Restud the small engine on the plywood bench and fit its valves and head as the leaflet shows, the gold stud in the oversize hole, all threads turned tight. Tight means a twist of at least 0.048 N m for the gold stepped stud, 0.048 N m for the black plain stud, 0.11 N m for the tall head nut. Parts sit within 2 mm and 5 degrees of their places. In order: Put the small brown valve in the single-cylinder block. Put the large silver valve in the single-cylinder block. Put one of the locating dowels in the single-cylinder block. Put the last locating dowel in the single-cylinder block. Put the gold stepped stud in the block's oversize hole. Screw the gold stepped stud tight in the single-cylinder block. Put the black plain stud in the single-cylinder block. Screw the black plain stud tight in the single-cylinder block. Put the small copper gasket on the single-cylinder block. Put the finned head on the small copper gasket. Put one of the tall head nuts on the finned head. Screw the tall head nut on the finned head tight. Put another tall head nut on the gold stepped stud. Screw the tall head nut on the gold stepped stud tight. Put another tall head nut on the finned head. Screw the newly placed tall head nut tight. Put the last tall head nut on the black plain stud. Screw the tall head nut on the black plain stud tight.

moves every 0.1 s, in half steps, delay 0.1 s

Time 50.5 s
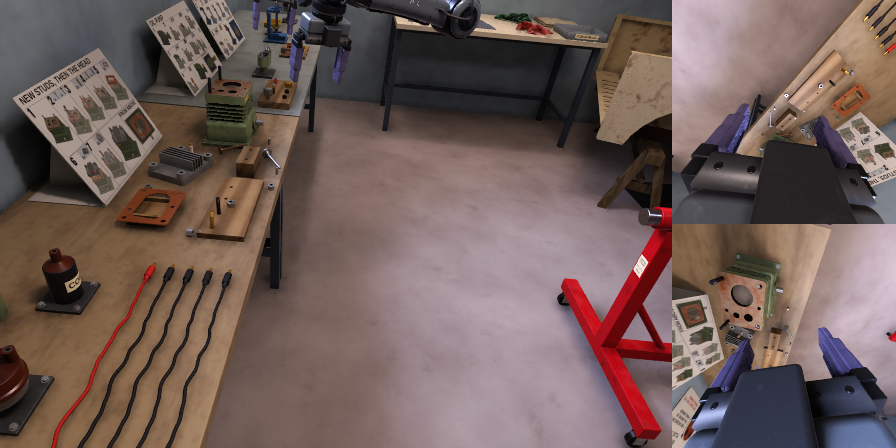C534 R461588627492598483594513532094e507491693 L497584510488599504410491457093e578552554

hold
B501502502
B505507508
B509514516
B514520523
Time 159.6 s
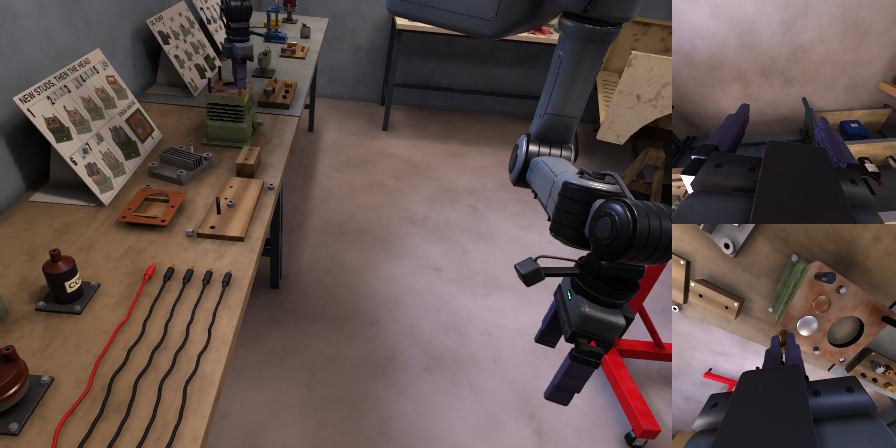C534 R440623600500600500454500589008e480489605 L583624352489599493474491404093e602592442

R500500500500566500500
R500500500500568500500e520514511
R500500500500564500500
R500500500500538500500
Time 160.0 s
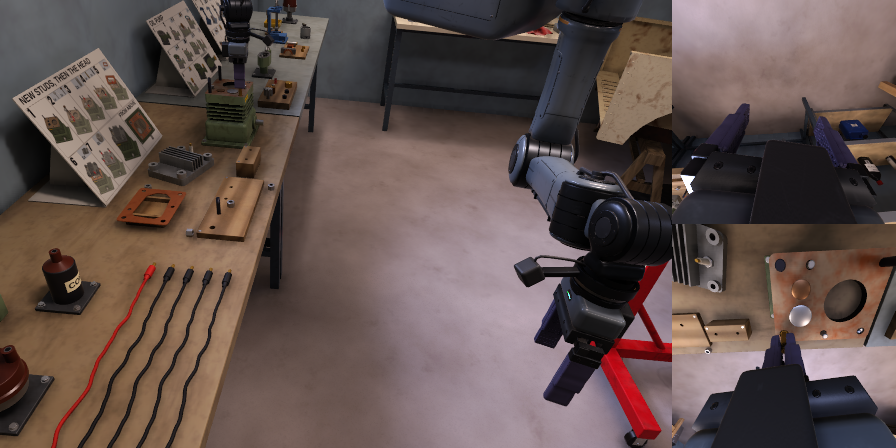C534 R440623600500600500504500600008e483492607 L583624352489599493474491404093e602592442

R500500500500512500500
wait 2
R500500500500500500510
R500500500500500500509
hold
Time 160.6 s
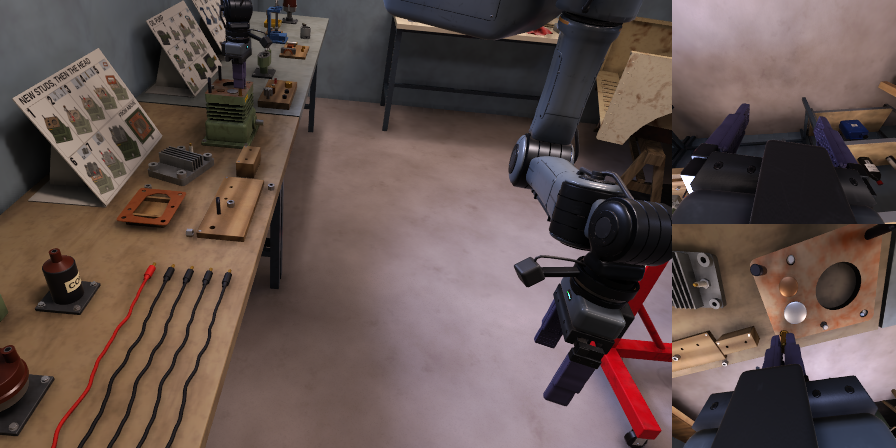C534 R440623600500600500515500599008e484492607 L583624352489599493474491404093e602592442

hold
hold
hold
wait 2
R500490500500486500500
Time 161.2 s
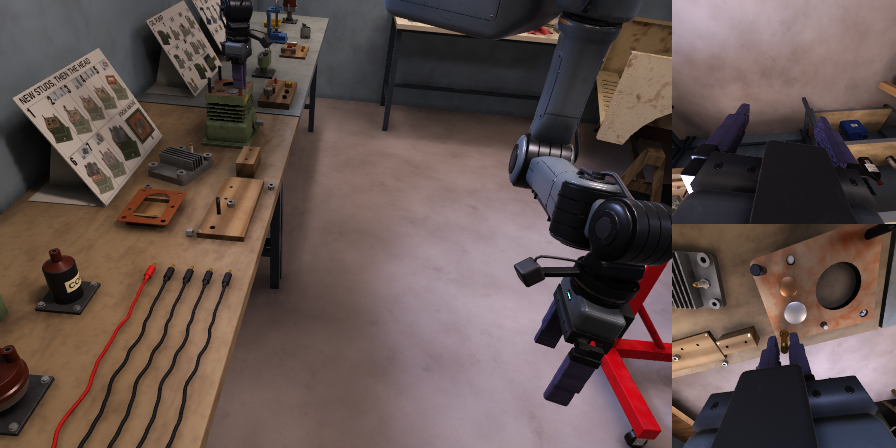C534 R440623600500600500515500599017e484492607 L583624352489599493474491404093e602592442

R501478498500472500500
R496464499500462500500
R489456493502454501500
R484452473503448503500
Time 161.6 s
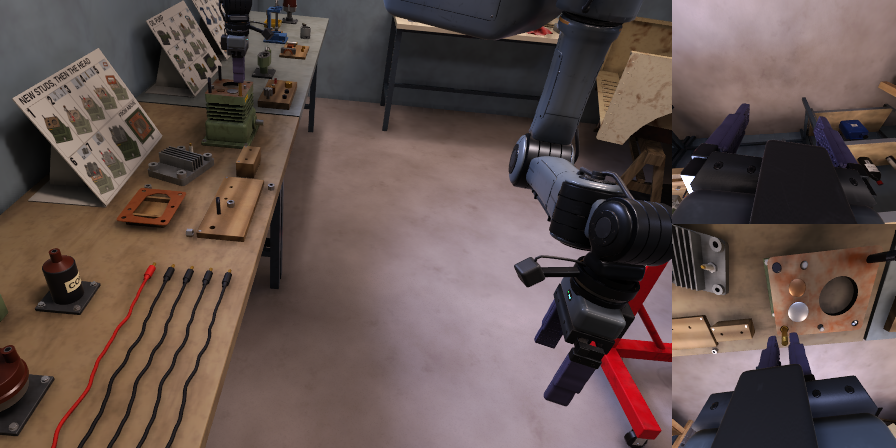C534 R439615600499600501486499599017e485487606 L583624352489599494474491404093e602592442

R480454451503442503513
R478468426503436503500e486486490
R478482403503430503500e474500489
R484498390504424501500e457512484
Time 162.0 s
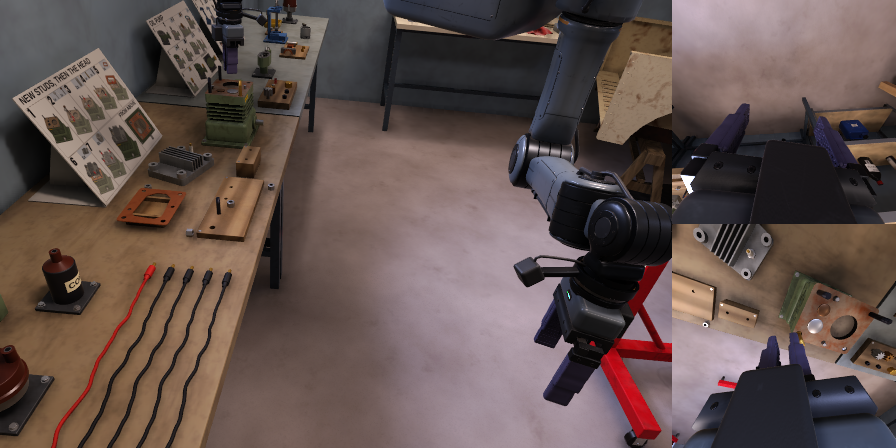C534 R434608584496600502441496580017e482483604 L583624352489599494474491404093e602592442

R489508385502418501500e447524482
R492514382502416501500
R494518383502418499500
R496522383502418499500
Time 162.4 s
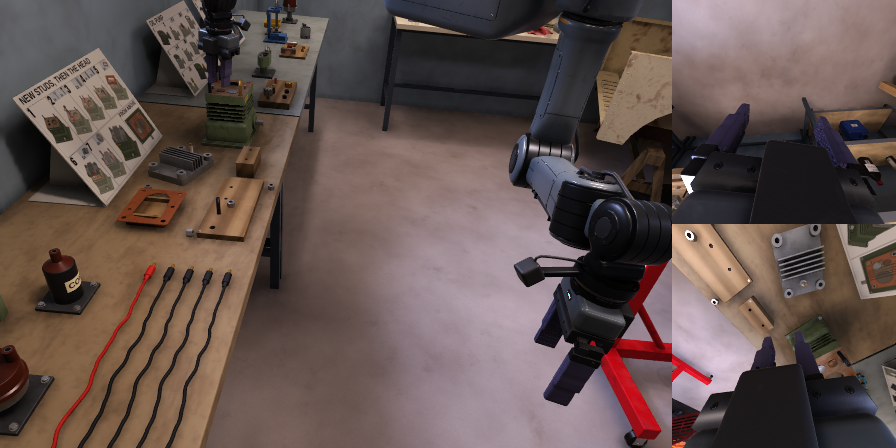C534 R432611558495600501404495529030e469490599 L583624352489599494474491404093e602592442

R497524385502416501500
R499528388502416499500
R501532386502414499500
R503534389502414501500
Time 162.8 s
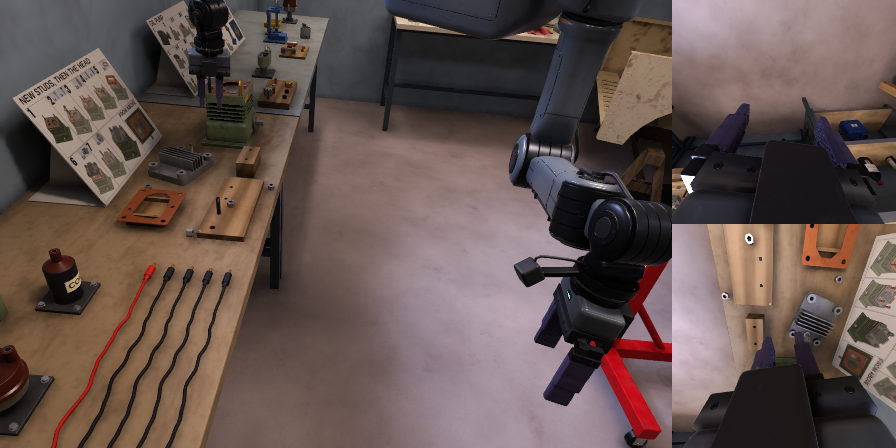C534 R432617532495600500407496463030e454504589 L582624352489599493474491404093e602592442

R506538392502414501500
R507542396502412501500
R510544401502412501500
R513548410502414499500e465564422
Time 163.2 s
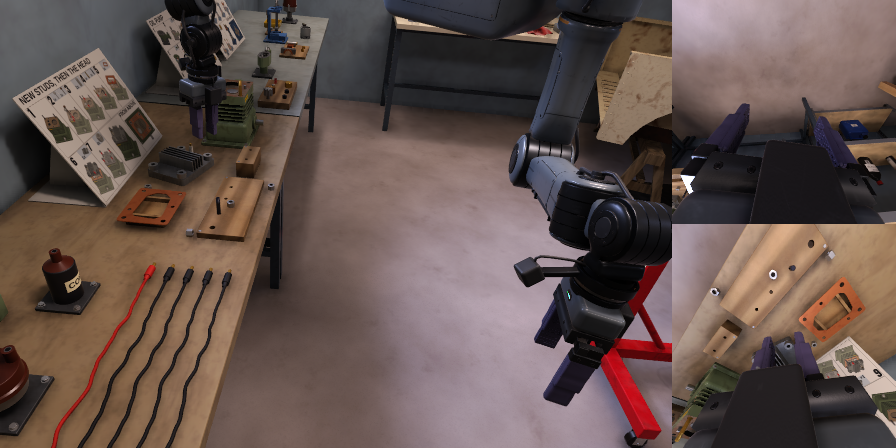C534 R434626509496600498451497413030e443521574 L582624352489599493474491404093e602592442

R517552422504414499500
R521560437502414499500
R531568454503416497500
R530566473502428499500
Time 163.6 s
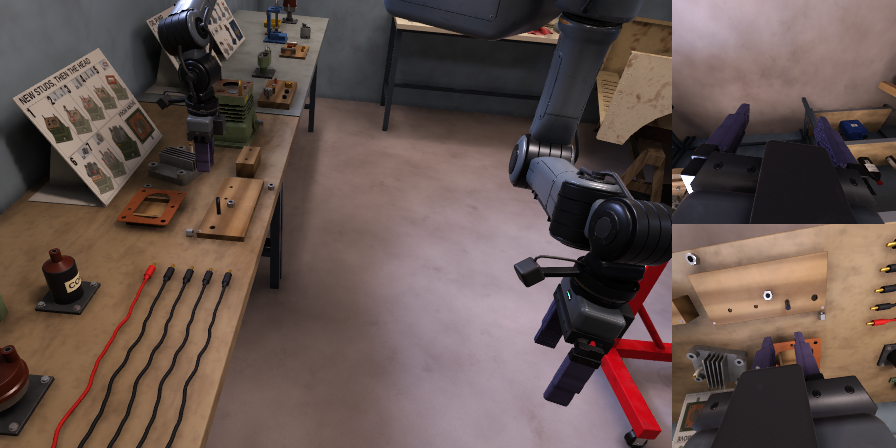C534 R439640494499600499515500401030e439533558 L583624352489599493474491404093e602592442

R526560488501444498500
R519546499501464498500
R510530503500480500500
R503514503
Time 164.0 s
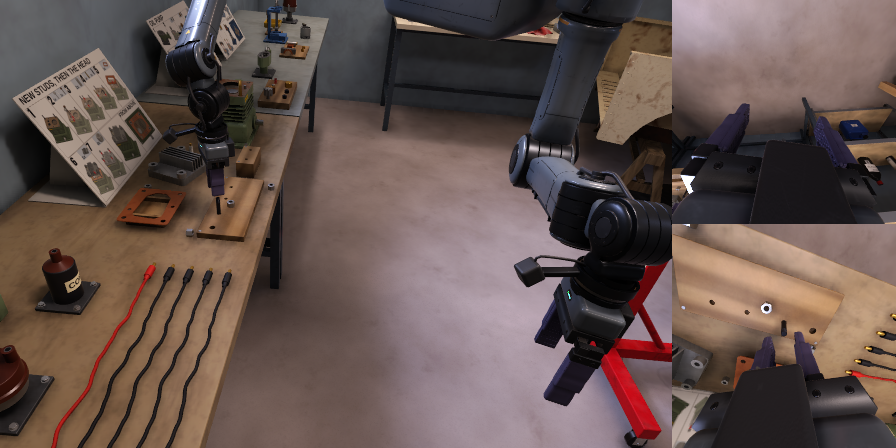C534 R443650493500600500545500411030e439539554 L583624352489599493474491404093e602592442

R501504502
hold
hold
R498510499500500500490
R498522499
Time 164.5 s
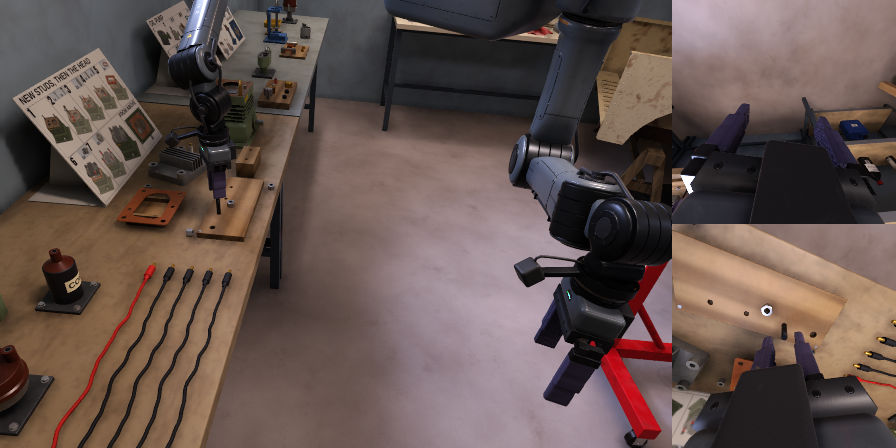C534 R443651493500600500545500411030e440539554 L583624352489599494474491404093e602592442

R500530500
R501532498
R501524498
R500514500
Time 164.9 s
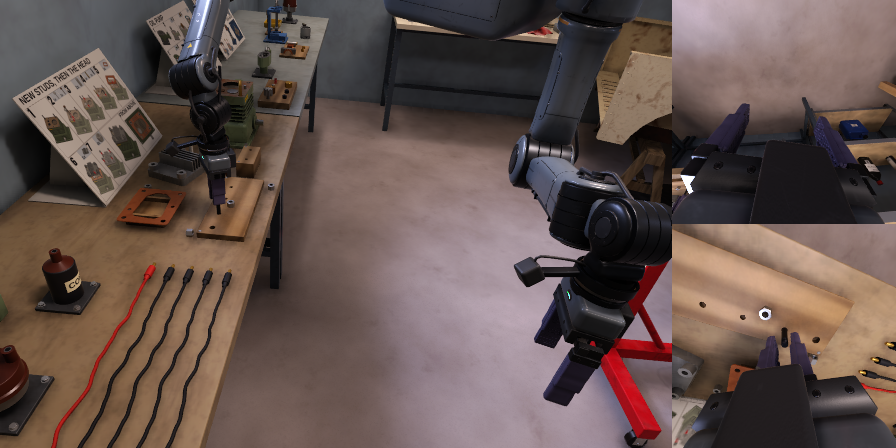C534 R443658493500600500545500411020e440543552 L583624352489599493474491404093e602592442

hold
R500502500
R500500500500500500480
hold
hold
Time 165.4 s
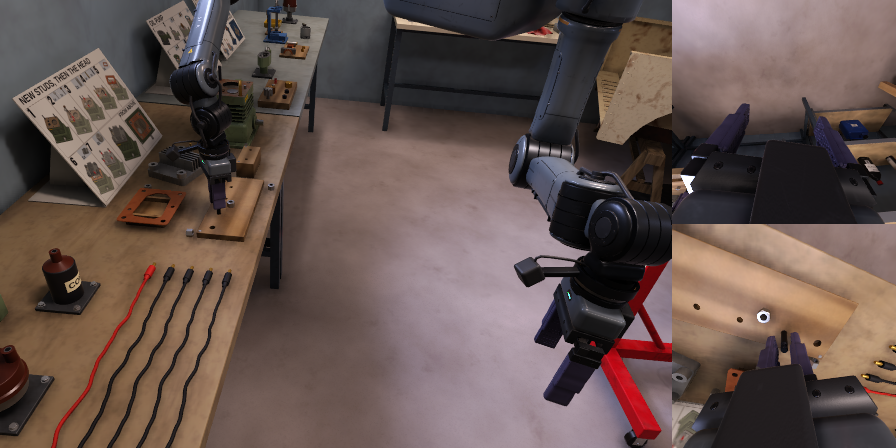C534 R443659493500600500545500411020e441543551 L583624352489599493474491404093e602592442

hold
hold
hold
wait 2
R500492500
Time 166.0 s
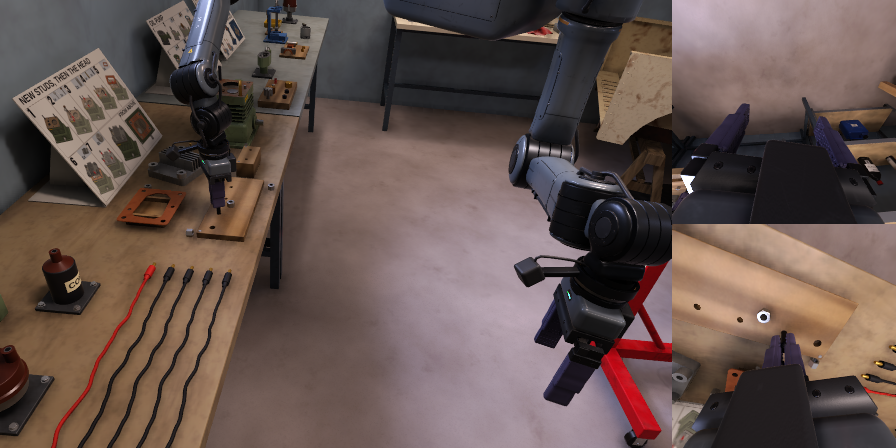C534 R443659493500600500545500411008e441543551 L583624352489599493474491404093e602592442

R498482501
R495468505497500503500
R491456510496498507500
R485446527495496517500
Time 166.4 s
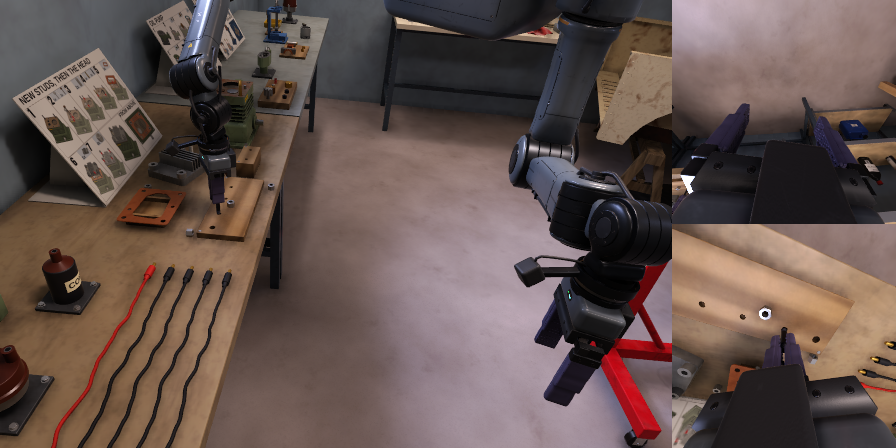C534 R442654493498600499545500411008e440539556 L583624352489599493474491404093e602592442

R477440546495492528500
R473440569497484534500
R471438585502476540500
R472440596510468540500
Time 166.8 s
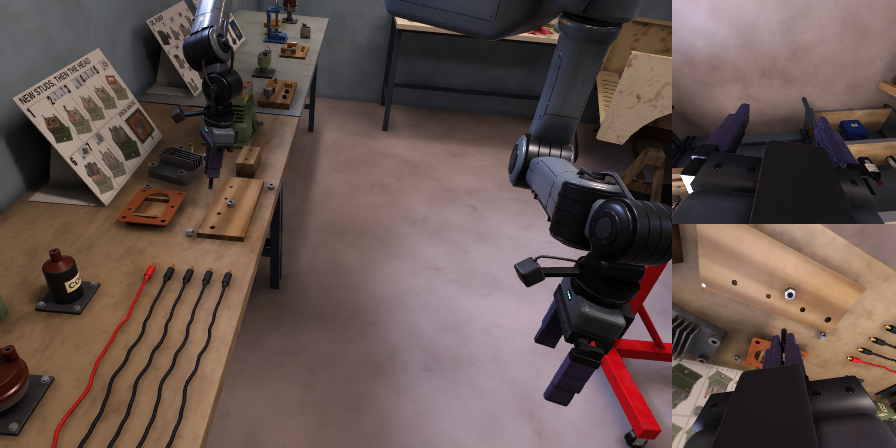C534 R437640506476597495553509416008e444526573 L583624352489599494474491404093e602592442

R478446606520464534500
R483450609529462524500
R487454610533462515500
R489458613537462508500
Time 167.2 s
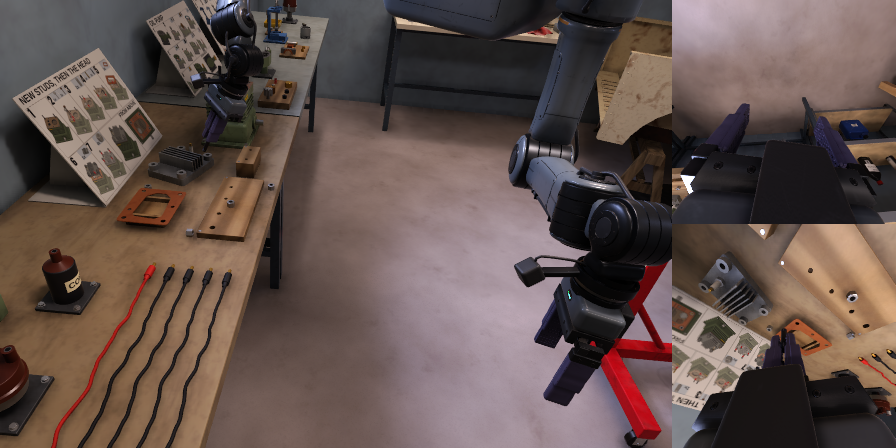C534 R432628529455589501569535437008e453509588 L583624352489599494474491404093e602592442

R492460616539462500500e545430541
R494462616539464494500
R496464615537466491500
R500466618537468491500
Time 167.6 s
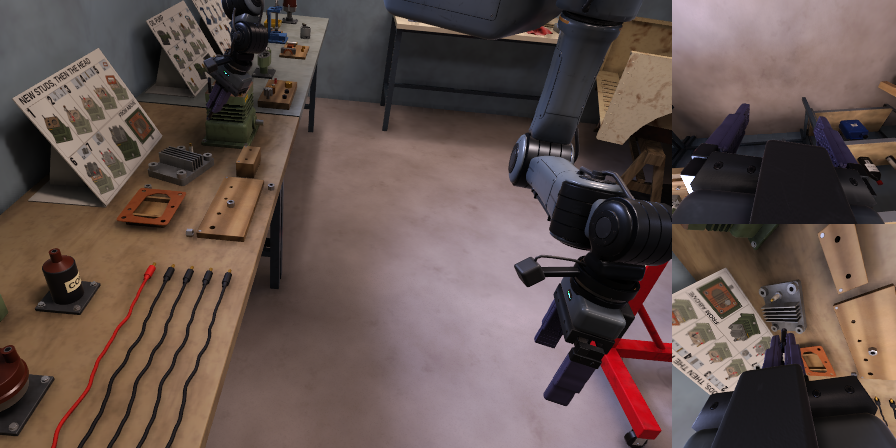C534 R431619555454588514583548472008e463493595 L583624352489599494474491404093e602592442

R500468618536468489500
R500472618535470486500
R502472618530474487500
R504474617526480486500e529454499
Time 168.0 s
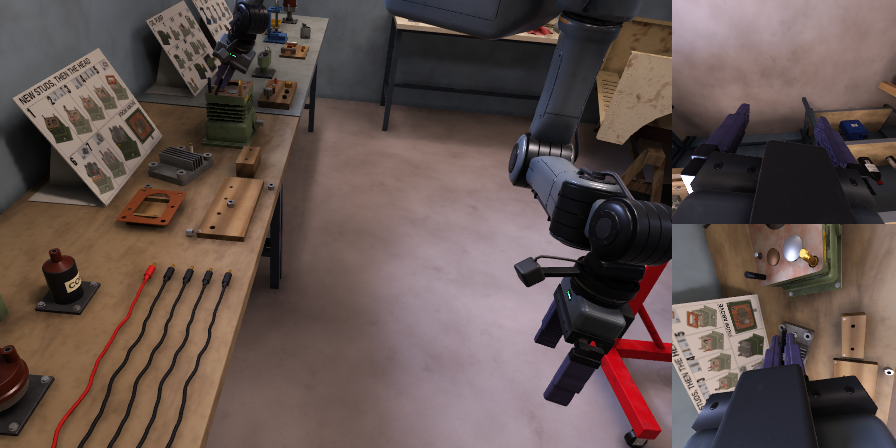C534 R431612582457586527590544506008e469479596 L583624352489599494474491404093e602592442

R506478617521484485500e525462498
R508484616511488482500e520464495
R511488615502494478500e516470494
R517498606489498472500e509482496
